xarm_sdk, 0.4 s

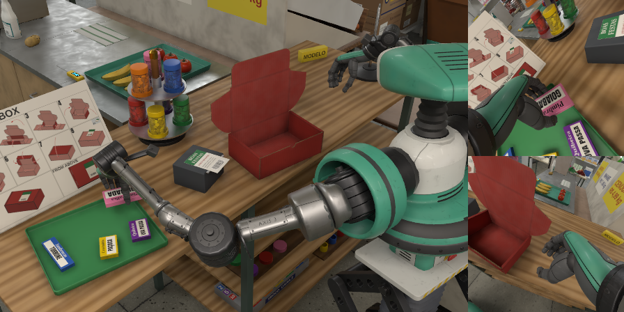R 529 -231 1085, -6 34 -94, 98 17 0, 33, tips 15 23 124, 21 71 126, 4 71 125, -12 71 122, -27 73 109. L 560 520 971, -2 -5 -100, -97 24 0, 54, tips 16 -13 125, 21 -82 125, 4 -82 125, -13 -82 121, -27 -78 109. Base. Camera -465 850 1820, 68 -46 -58, -56 -83 -1
right.set_servo_cartesian([529.5, -230.9, 1085.1, 180.0, -20.3, 100.0])
right.set_gripper_position(294)
right.move_thumb(14.8, 22.8, 124.3)
right.move_index(21.1, 71.0, 125.9)
right.move_middle(3.8, 71.0, 125.3)
right.move_ring(-12.1, 71.3, 121.7)
right.move_little(-27.3, 73.4, 108.8)
left.set_servo_cartesian([560.4, 519.7, 971.1, 179.8, -3.2, -104.0])
left.set_gripper_position(480)
left.move_thumb(15.5, -12.8, 124.7)
left.move_index(20.6, -81.9, 125.4)
left.move_middle(3.6, -82.1, 125.0)
left.move_ring(-13.0, -81.8, 121.3)
left.move_little(-27.0, -78.1, 109.3)
base.move(0.0, 0.0, 0.0)

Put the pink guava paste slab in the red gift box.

right.set_servo_cartesian([529.4, -230.8, 1085.2, 180.0, -20.3, 100.0])
right.set_gripper_position(295)
right.move_thumb(15.2, 23.2, 124.1)
right.move_index(20.7, 71.5, 125.5)
right.move_middle(3.8, 70.6, 124.8)
right.move_ring(-12.2, 71.2, 121.7)
right.move_little(-27.4, 73.4, 108.8)
left.set_servo_cartesian([557.1, 417.6, 987.0, 179.6, -3.3, -117.0])
left.set_gripper_position(351)
left.move_thumb(15.5, -17.2, 124.0)
left.move_index(20.3, -78.7, 125.3)
left.move_middle(3.6, -81.3, 124.9)
left.move_ring(-12.9, -82.0, 121.2)
left.move_little(-27.1, -78.7, 109.4)
base.move(0.1, 0.1, 0.0)
